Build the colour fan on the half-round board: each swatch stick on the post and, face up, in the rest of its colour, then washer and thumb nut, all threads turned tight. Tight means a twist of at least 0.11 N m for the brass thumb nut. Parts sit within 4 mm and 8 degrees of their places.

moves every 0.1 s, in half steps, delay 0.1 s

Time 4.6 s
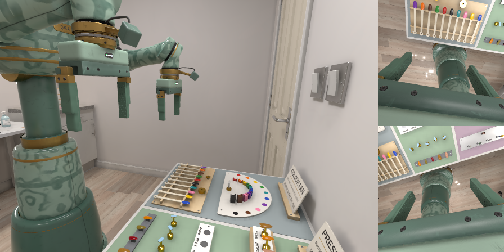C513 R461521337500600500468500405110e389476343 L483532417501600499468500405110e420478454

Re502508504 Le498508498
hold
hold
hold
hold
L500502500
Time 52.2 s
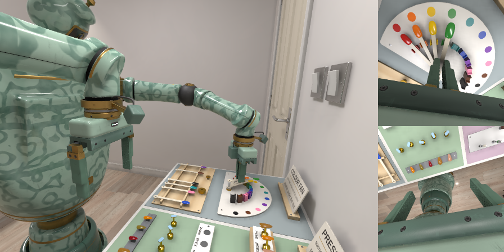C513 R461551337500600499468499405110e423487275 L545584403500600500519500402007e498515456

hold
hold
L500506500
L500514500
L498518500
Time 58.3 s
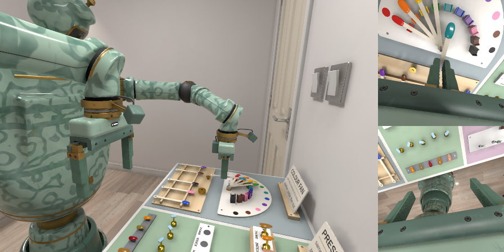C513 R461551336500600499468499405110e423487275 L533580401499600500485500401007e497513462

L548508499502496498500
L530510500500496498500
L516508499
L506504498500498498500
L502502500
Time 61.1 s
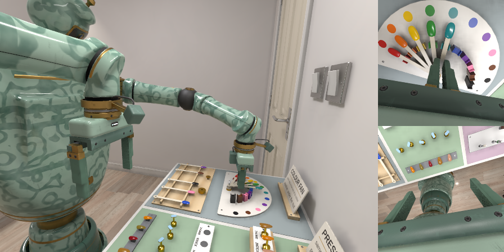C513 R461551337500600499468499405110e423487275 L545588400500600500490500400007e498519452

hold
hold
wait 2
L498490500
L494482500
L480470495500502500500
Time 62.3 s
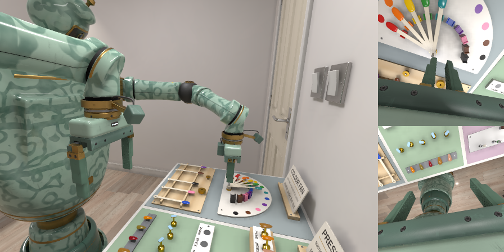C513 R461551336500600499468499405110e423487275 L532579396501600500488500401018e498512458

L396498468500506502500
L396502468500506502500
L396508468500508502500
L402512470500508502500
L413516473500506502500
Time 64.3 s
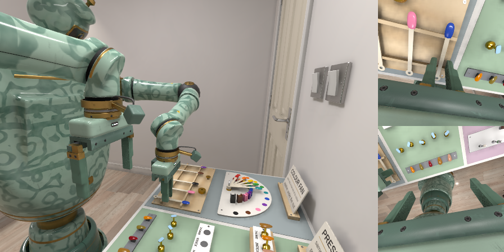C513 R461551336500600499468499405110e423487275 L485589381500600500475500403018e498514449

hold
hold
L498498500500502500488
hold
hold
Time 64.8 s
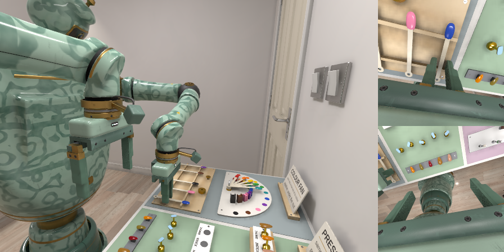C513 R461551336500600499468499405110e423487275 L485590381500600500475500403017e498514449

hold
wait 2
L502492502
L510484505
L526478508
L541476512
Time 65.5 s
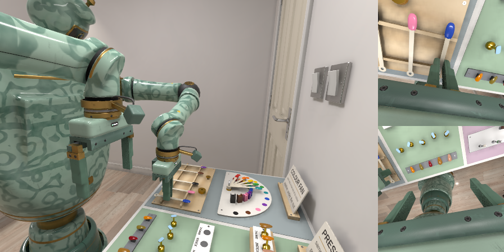C513 R461551336500600499468499405110e423487275 L485589382500600500474500403007e498513450

L563476518500502500500
L579478521500504500500
L589480523500506498500
L595484526500506498500
L597486528500506500500
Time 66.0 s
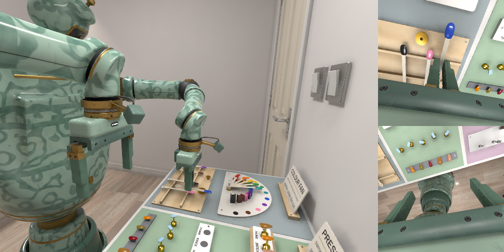C513 R461551337500600499468499405110e423487275 L501583386500600500473500404007e498511456

L595490528500506500500
L593494525500506498500
L591496523500506498500
L581498521500508498500
L569500518500508498500
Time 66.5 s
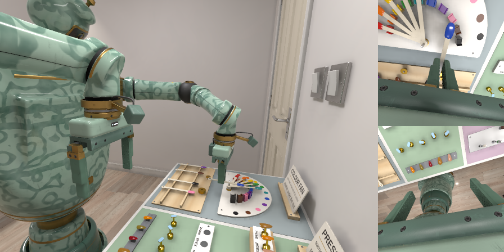C513 R461551337500600499468499405110e423487275 L530580394499600500466500406007e498513457

L555504515
L541506510500504498500
L526508506
L512508503
L504504502
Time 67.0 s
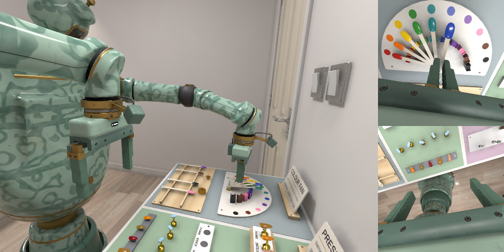C513 R461551337500600499468499405110e423487275 L544581397500600500461500408007e498516452

L500500500
hold
hold
hold
L500502500
L500504500
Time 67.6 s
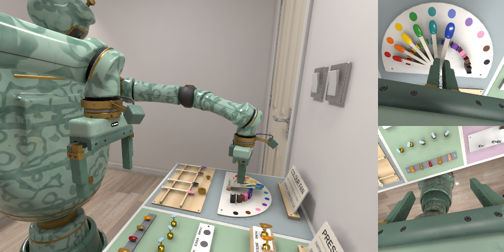C513 R461551337500600499468499405110e423487275 L544582397500600500462500408007e498516452

L500506500
L498508500
L498508500500502500500
L498508500
L500504500
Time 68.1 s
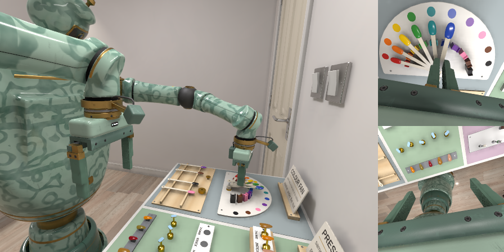C513 R461551337500600499468499405110e423487275 L545584397500600500461500408007e498518451

hold
hold
hold
L498504500
L498510500
L498512500
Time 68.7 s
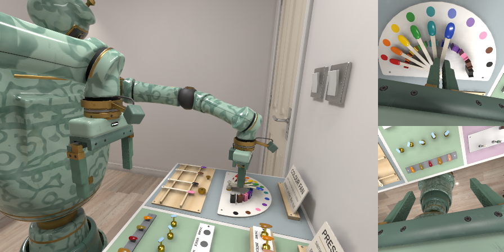C513 R461551336500600499468499405110e423487275 L545585397500600500461500408007e498518451

L498510500
L500508500
L500504500500500500511
hold
hold
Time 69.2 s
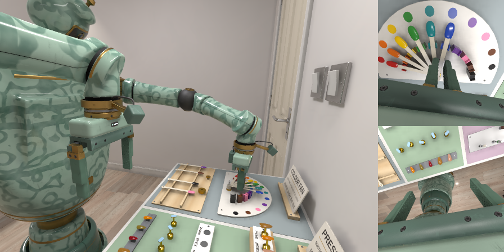C513 R461551336500600499468499405110e423487275 L545588397500600500461500408019e497520451

hold
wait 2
L498490502
L494480506
L485470515
L472464528500498500500
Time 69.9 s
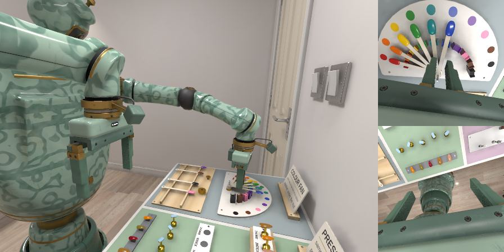C513 R461551336500600499468499405110e423487275 L544585398500600500461500408018e498519452

L455464547500496500500
L440472565500496500500
L432482574500494500500
L425490578500494502500
L423498580500494502500
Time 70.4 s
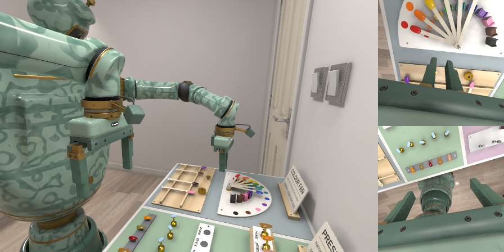C513 R461551337500600499468499405110e423487275 L529578413501600500465500406018e495513473

L425504580500492502500
L425510578502492502500
L428514574502492502500
L436518566500492502500
L447520557500494502500
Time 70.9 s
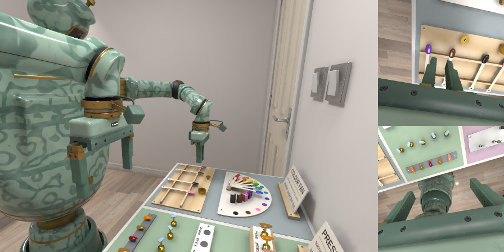C513 R461551337500600499468499405110e423487275 L509580434501600500471500404018e483512498

L459520544502496502500
L468520532502496500500
L481518519500496500500
L491514510
hold
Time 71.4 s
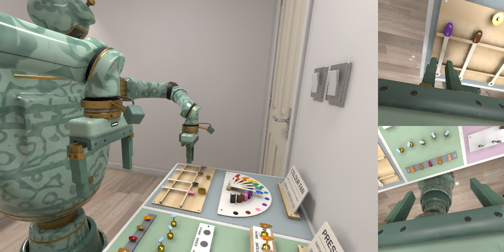C513 R461551337500600499468499405110e423487275 L501586443500600499475500403018e474514508

hold
hold
L498506500
L498514498500498500500
L500518498
L500514498
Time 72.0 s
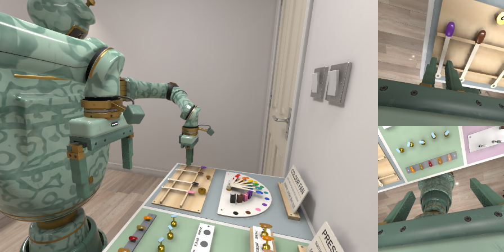C513 R461551337500600499468499405110e423487275 L500588443500600500476500403018e474515508

L500508500
hold
hold
L498500500500500500488
hold
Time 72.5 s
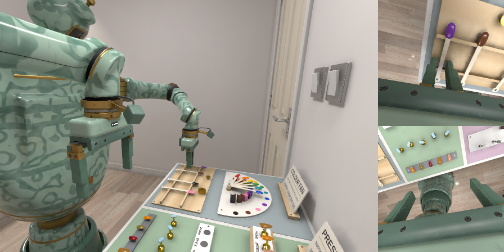C513 R461551337500600499468499405110e423487275 L501590443500600500476500403018e474516507

hold
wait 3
L502492498
L506484492e509490490
L517478479500502500500e519486481
L530476466500504500500
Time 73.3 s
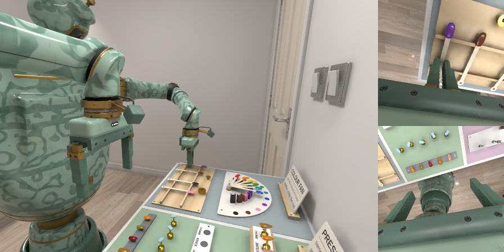C513 R461551337500600499468499405110e423487275 L501589442500600500476500403007e475515507

L545476449500508500500
L556476435500512500500
L562478428500516500500
L565482424500520500500
L565486422500520498500
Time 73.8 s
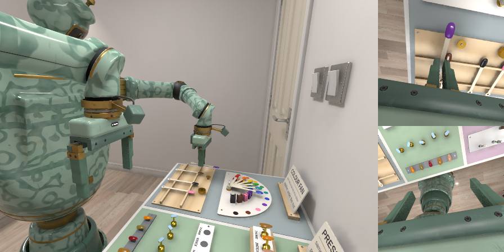C513 R461551337500600499468499405110e423487275 L514582428500600500467500406007e486513492

L565490424500520498500
L566494426498522500500
L564496428498522500500
L556500435500520498500
L547502445500520498500
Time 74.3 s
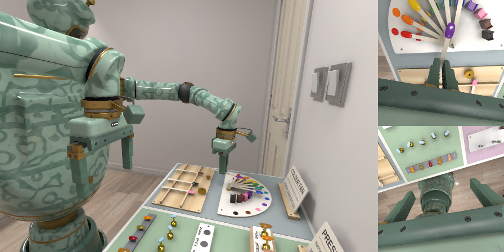C513 R461551337500600499468499405110e423487275 L533580407499600500449499414007e496514468

L539504456498518498500
L530506468498514498500
L519510481500510498500
L511510491500506498500
L504504496
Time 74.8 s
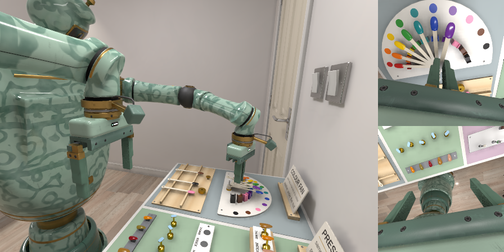C513 R461551336500600499468499405110e423487275 L542581395499600500437499423007e498517451

hold
hold
hold
hold
L500502500
L500506500
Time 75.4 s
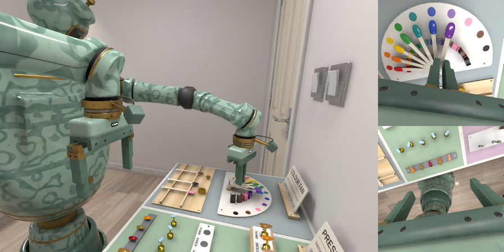C513 R461551336500600499468499405110e423487275 L543582395500600500436500423007e498518451

L498508500
L498508500
L498508502
L500508502
hold
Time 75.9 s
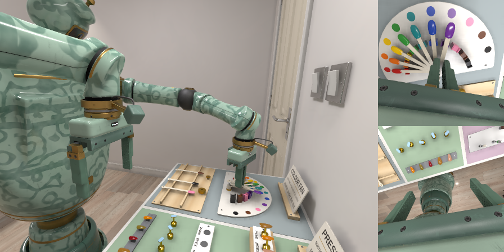C513 R461551336500600499468499405110e423487275 L543584395500600500436500423007e497519450

hold
L498498500
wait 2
L500504500
L500508500
L498510500
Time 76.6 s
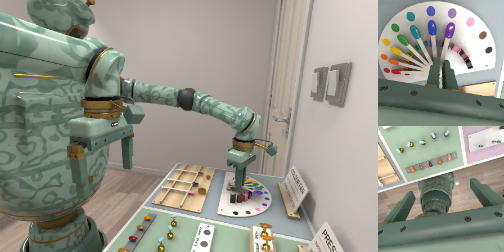C513 R461551337500600499468499405110e423487275 L543585395500600500436500423007e497520450

L498508500
hold
L500502500500500500511
hold
hold
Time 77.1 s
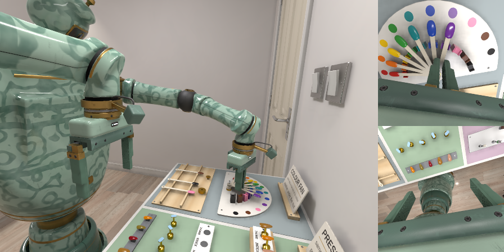C513 R461551337500600499468499405110e423487275 L543587395500600500436500423009e497521450

hold
hold
hold
L496490502
L490480501
L474470500500498500500
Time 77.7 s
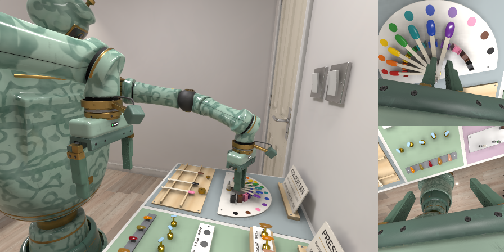C513 R461551336500600499468499405110e423487275 L542586395500600500436500423018e497521450

L452466501500494500500
L428470502500490500500e501466544
L410476501500486500500e499466544
L398486502500480500500
L394494502500476502500
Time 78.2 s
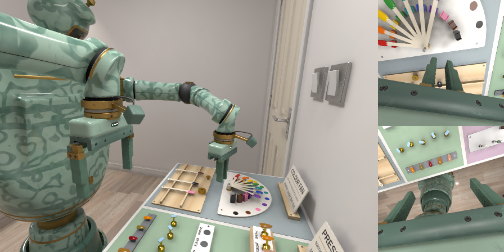C513 R461551336500600499468499405110e423487275 L525579395501600500443500418018e497513460

L392504502500476502500
L394510500500476502500
L404514500500476502500
L416516501500476502500
L434520500500478502500
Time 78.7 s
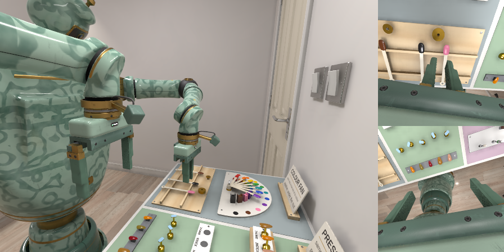C513 R461551336500600499468499405110e423487275 L498581395501600500463500407018e497510466

L450520501500482502500
L470518500500488502500
L486514499500494500500
L494508500
hold
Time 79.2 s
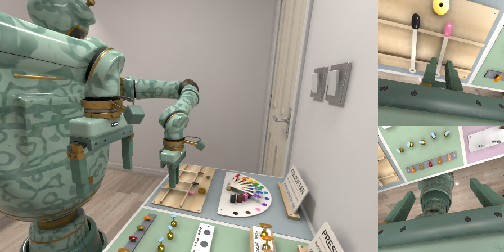C513 R461551337500600499468499405110e423487275 L488586395501600500475500403018e497511464

hold
L500506502
L500514502
L498516502
L498514502
L500508500500498500500
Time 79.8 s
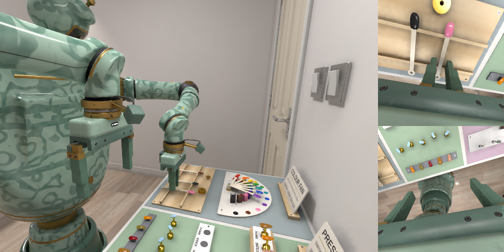C513 R461551337500600499468499405110e423487275 L488589396500600500475500403018e497513464

L500504500
hold
hold
L500498500500500500488
hold
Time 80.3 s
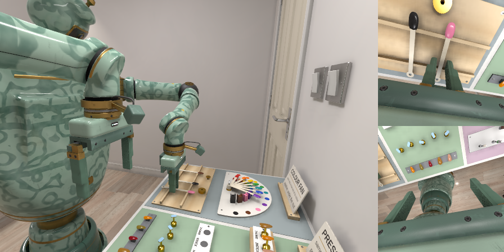C513 R461551337500600499468499405110e423487275 L488590396500600500476500403018e497514464

hold
hold
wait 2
L502492500
L508484500500502500500
L526476500500506500500
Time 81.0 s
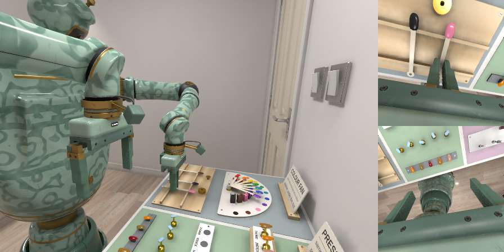C513 R461551336500600499468499405110e423487275 L489589396500600500476500403007e497513464

L548472499500512500500
L568474496500520500500
L582476495500528500500
L592480495500534500500
L594484497500534498500
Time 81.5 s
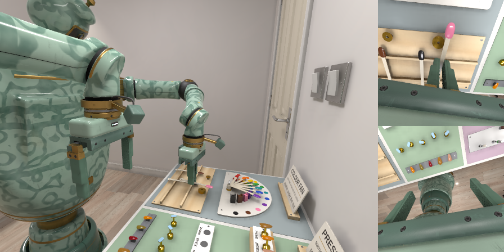C513 R461551337500600499468499405110e423487275 L506582395500600500458500409007e497511465

L594488495500534498500
L594492495500536498500
L586496495500536498500
L576500496500534498500
L562504496500534498500
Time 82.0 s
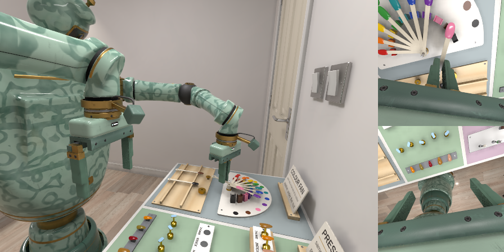C513 R461551336500600499468499405110e423487275 L531580393499600500431500428007e498514458

L548508497500532498500
L530508500500524498500
L514508501500516498500
L504506500
hold
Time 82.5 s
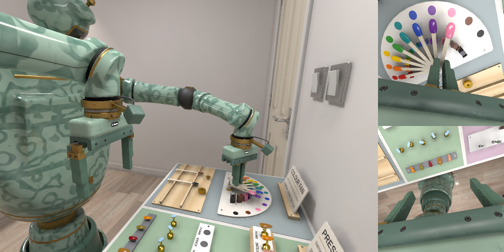C513 R461551337500600499468499405110e423487275 L541582393500600500416500445007e498518451

hold
hold
L500498500
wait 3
L498502500
L498504498
L498506500
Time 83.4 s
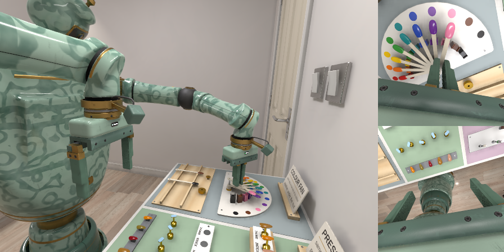C513 R461551336500600499468499405110e423487275 L541582393500600500417500445007e498519451

L500508500
L500508500
L498508500
hold
hold
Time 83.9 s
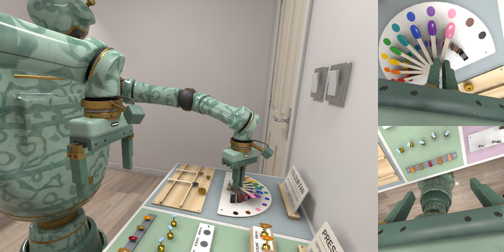C513 R461551336500600499468499405110e423487275 L541584393500600500416500445007e497520450

hold
L500502500
L500506500
L500508502
L500506502
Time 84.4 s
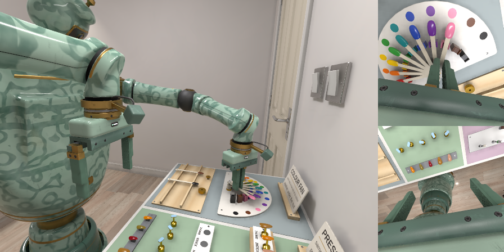C513 R461551336500600499468499405110e423487275 L541586393500600500416500445007e497520450

hold
L500504500500500500511
hold
hold
hold
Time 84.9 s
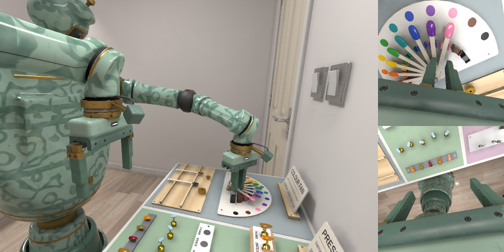C513 R461551336500600499468499405110e423487275 L541587393500600500417500445018e497521450

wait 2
L496490502
L492480506
L479470519500496500500
L462466532500490500500
L443470549500480500500
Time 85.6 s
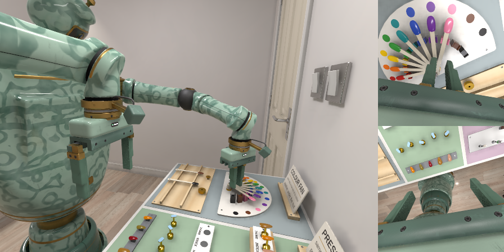C513 R461551336500600499468499405110e423487275 L540584394500600500417500445018e498519454

L426478562500470500500
L418488569500466500500
L414496571500466502500
L414504571500466502500
L416510569500464502500
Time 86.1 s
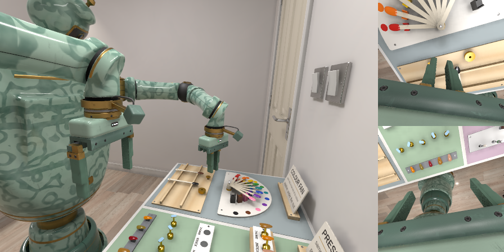C513 R461551337500600499468499405110e423487275 L519579411501600500434501425018e493513478

L424514564500464502500
L433518556500466502500
L445522545502466502500
L460522532502468502500
L475518519500476502500
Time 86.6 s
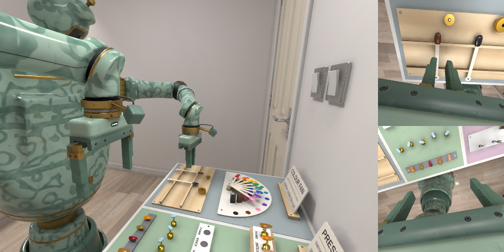C513 R461551337500600499468499405110e423487275 L500583427501600500462500407018e484513496

L487514509500484502500
L496508504500492500500
hold
hold
L500506500
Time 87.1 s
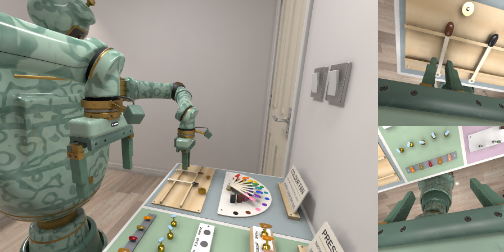C513 R461551337500600499468499405110e423487275 L497586429500600500475500403018e482514498

L500514500
L498516500
L500514500500498500500
L500508500
L500504500
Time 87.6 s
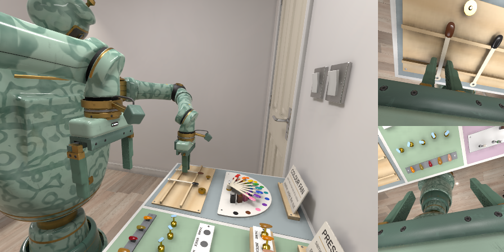C513 R461551337500600499468499405110e423487275 L497590429500600500476500403018e483516498

hold
hold
L498498500500500500488
hold
hold
